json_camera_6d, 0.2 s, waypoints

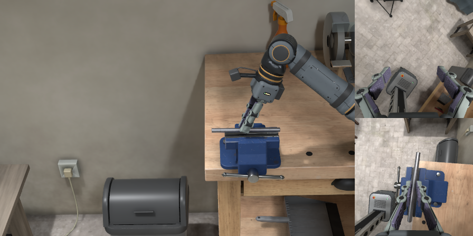R 180 17 1420, -33 81 49, -4 -53 85, 11. L 249 571 646, -29 74 61, -62 -63 47, 106. Camera 1061, -7 -78 -62
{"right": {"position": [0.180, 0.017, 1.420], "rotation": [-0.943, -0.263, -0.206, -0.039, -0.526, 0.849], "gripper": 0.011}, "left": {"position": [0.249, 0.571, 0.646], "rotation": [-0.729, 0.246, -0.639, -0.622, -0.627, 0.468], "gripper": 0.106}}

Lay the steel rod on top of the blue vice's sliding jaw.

{"right": {"position": [0.181, 0.020, 1.422], "rotation": [-0.942, -0.255, -0.219, -0.053, -0.531, 0.845], "gripper": 0.000}, "left": {"position": [0.250, 0.571, 0.647], "rotation": [-0.728, 0.246, -0.639, -0.622, -0.628, 0.467], "gripper": 0.106}}
